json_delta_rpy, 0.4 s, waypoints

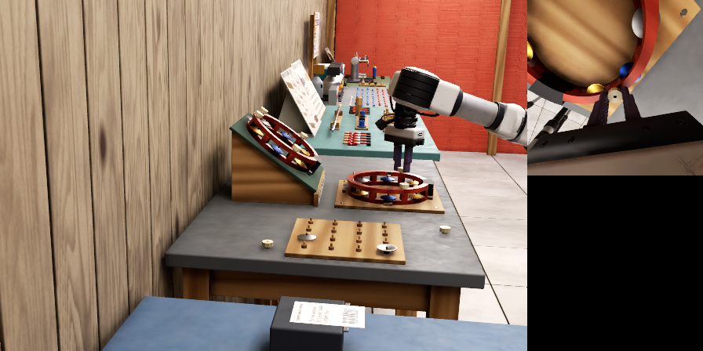R 550 -294 68, 0 -1 -100, 68 -73 1, 24. Base. Camera 798 1612 490, 8 -97 -23, -100 -9 1

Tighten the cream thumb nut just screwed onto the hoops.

{"arm": {"position": {"x": 0.0, "y": 0.0, "z": -1.0}, "rotation": {"roll": 0.3, "pitch": -0.4, "yaw": -49.6}, "grip": 0.00}, "base": {"forward": -0.1, "left": 0.1, "turn_left": 0.0}}
